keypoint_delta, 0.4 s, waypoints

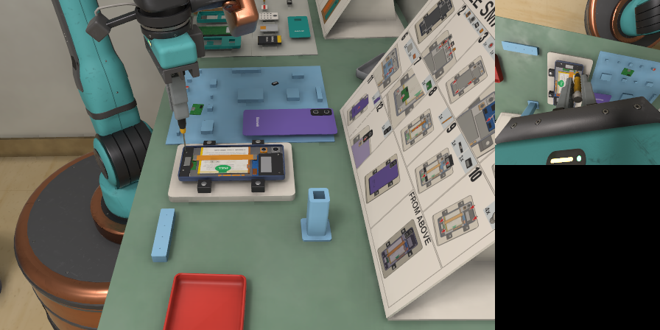R -115 388 576, 1 100 -1, -38 1 93, 15. Camera 1364, -2 66 75, 100 3 0

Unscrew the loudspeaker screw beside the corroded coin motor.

R500504499507500531493499472
